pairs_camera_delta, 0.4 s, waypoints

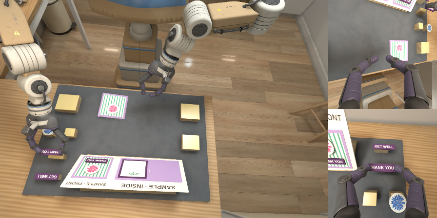R -388 139 596, -10 89 44, -99 -8 -8, 55, tips 0 -36 146, 0 36 147. L -61 -61 671, -48 64 60, -87 -25 -43, 16, tips 0 16 146, 0 -16 146. Base. Camera 718, 10 -40 -91

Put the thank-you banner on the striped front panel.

R: position x=+98 y=-115 z=+65 rotation rx=+0.3 ry=-2.4 rz=+2.1 grip=-15 thumb thumb_x=+0 thumb_y=+8 thumb_z=-2 index index_x=+0 index_y=-14 index_z=-3 | L: position x=+0 y=+0 z=+0 grip=-1 thumb thumb_x=+0 thumb_y=-1 thumb_z=+0 index index_x=+0 index_y=+0 index_z=+0 | base forward=+0 left=+0 turn_left=+0.0
